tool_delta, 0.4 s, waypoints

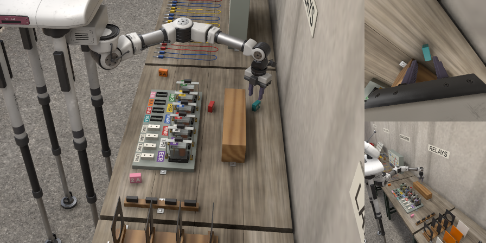R 316 1233 1703, -1 100 0, 77 1 -64, 40. Base. Camera 1312, -1 63 78, 100 1 0

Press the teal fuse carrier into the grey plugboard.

R501501517499500500500 B500500500
